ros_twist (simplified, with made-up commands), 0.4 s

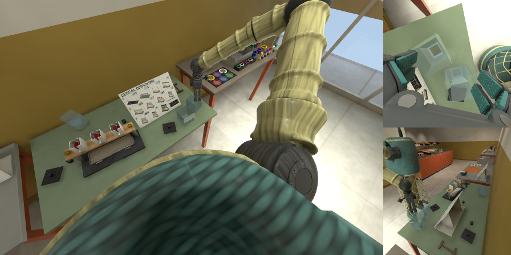R 681 -477 968, 0 -1 -100, -87 49 0, 112. Base. Head -34 57. Camera 109 -42 1637, 45 -30 -84, -56 -83 0

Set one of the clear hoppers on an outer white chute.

twist: {linear: {x: 0.063, y: -0.014, z: -0.038}, angular: {x: 0.00, y: 0.00, z: 1.20}}
gripper: {position: 0.112}
cmd_vel: {linear: {x: 0.000, y: 0.000}, angular: {z: 0.000}}
head: {pan: 0.00, tilt: 0.00}
